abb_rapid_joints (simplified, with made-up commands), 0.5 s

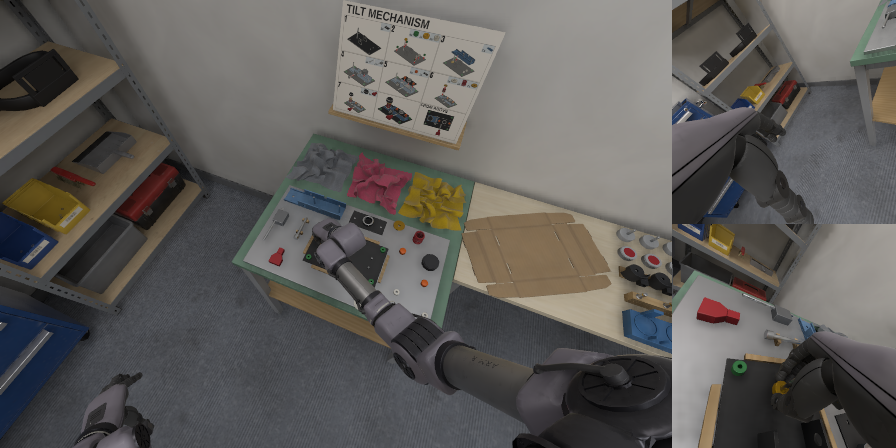R joints 18 -2 61 -3 -41 2, 582 -250 797, 2 0 -100, 100 0 2, 16, tips 15 32 124, 22 62 124, 5 64 125, -12 43 56, -28 40 51. L joints -5 14 106 11 -63 4, 456 339 889, 0 0 -100, -100 0 0, 96, tips 15 12 123, 26 -105 124, 5 -106 125, -16 -106 122, -40 -102 103. Torso joints 571. Base. Head -36 60. Camera 214 -39 1668, 41 -29 -87, -58 -81 0
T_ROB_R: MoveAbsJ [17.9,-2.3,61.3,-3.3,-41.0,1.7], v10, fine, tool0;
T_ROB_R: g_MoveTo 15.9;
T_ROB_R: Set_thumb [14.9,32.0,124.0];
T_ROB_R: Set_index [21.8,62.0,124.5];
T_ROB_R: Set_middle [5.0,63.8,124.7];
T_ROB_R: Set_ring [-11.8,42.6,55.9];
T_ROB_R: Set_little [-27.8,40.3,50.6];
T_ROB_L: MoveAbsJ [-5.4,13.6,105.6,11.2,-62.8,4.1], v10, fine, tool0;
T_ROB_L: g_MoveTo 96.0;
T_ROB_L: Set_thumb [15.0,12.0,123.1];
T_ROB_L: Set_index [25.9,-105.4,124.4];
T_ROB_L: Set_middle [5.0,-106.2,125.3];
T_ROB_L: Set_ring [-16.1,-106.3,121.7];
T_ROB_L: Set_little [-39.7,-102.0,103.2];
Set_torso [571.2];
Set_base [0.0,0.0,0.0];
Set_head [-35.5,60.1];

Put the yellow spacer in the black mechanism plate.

T_ROB_R: MoveAbsJ [17.9,-2.3,61.0,-3.5,-40.5,1.8], v10, fine, tool0;
T_ROB_R: g_MoveTo 16.9;
T_ROB_R: Set_thumb [14.9,31.0,124.0];
T_ROB_R: Set_index [21.8,63.1,124.5];
T_ROB_R: Set_middle [5.0,64.9,124.7];
T_ROB_R: Set_ring [-11.6,42.7,55.8];
T_ROB_R: Set_little [-27.6,40.4,50.6];
Set_base [0.0,-0.1,0.0];
Set_head [-35.4,60.1];
